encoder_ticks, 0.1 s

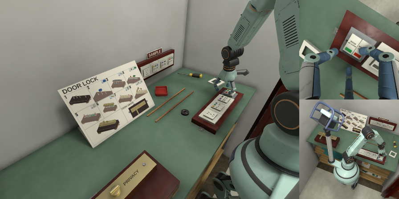R joints 39 25 120 -15 23 -120, 309 -318 63, -1 -22 -98, -10 97 -22, 63, tips 0 -40 147, 36 15 143, -35 20 147. Torso joints 288. Base. Camera 27 482 547, 65 -47 -60, -63 -78 -6
2489,2331,3413,1878,2310,679,63,0,-40,147,36,15,143,-35,20,147,288,0,0,2048

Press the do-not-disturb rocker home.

2495,2340,3421,1876,2269,680,65,0,-40,147,35,23,150,-35,19,147,287,0,0,2048
